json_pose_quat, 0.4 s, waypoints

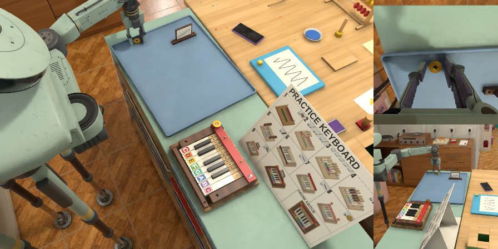R 566 474 29, 0 0 -100, 100 -1 0, 42. Base. Camera 293 -545 1012, 23 45 -86, 89 -46 0
{"arm": {"position": [0.566, 0.474, 0.029], "rotation": [0.002, 0.709, 0.705, 0.000], "gripper": 0.042}, "base": [0.000, 0.000, 0.000]}

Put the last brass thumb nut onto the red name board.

{"arm": {"gripper": 0.002}}
